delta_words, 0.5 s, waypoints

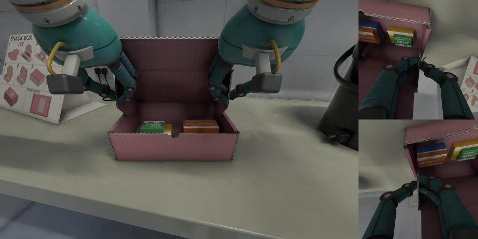R 97 78 262, 1 78 62, -99 -6 9, 0, tips 0 -8 145, 12 8 146, -12 7 145. L -121 80 263, 1 79 62, -100 5 -6, 0, tips 0 9 144, 12 -6 146, -12 -7 145. Base. Head 0 27. Camera 215, 0 46 89, 100 0 0

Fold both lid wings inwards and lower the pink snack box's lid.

R down 16 near 7 tipaway 4 ccw 1 tipright 1 open 1t500508497i500495498m500494498 L left 1 down 15 near 5 tipaway 4 cw 1t500490495i500508496m500507497 B500500500
